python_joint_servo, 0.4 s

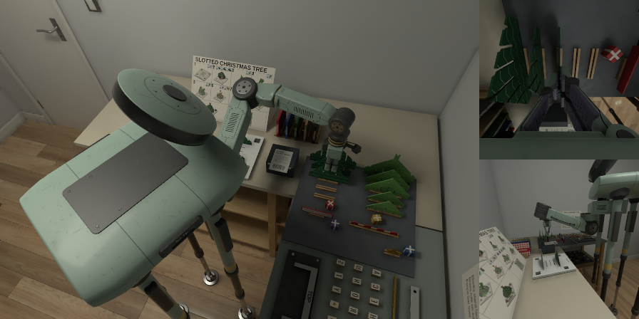R joints -31 109 83 111 69 89 -15, 622 -207 109, 0 0 -100, -91 -41 0, 2. Torso joints 606. Base. Camera -105 -533 1097, 41 49 -77, 70 -71 -9
arm.servo_j([-0.539, 1.909, 1.452, 1.938, 1.212, 1.558, -0.266])
arm.gripper.move(0.002)
torso.move(0.606)
base.move(0.000, 0.000, 0.000)

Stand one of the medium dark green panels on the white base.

arm.servo_j([-0.555, 1.947, 1.392, 1.914, 1.156, 1.604, -0.248])
arm.gripper.move(0.000)
